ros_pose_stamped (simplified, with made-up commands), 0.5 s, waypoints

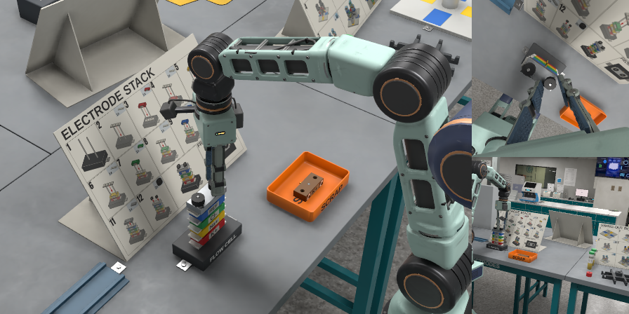R 480 27 164, 0 0 -100, 77 -64 0, 34. Base. Camera -180 880 1182, 43 -61 -67, -81 -59 1
pose: {position: {x: 0.4802, y: 0.0274, z: 0.1644}, orientation: {x: 0.905, y: 0.425, z: 0.000, w: 0.001}}
gripper: {position: 0.0345}
base: {forward: 0.0000, left: 0.0000, turn_left: 0.000}

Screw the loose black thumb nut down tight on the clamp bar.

pose: {position: {x: 0.4802, y: 0.0274, z: 0.1643}, orientation: {x: 0.950, y: 0.312, z: 0.000, w: 0.000}}
gripper: {position: 0.0165}
base: {forward: 0.0000, left: 0.0001, turn_left: 0.000}
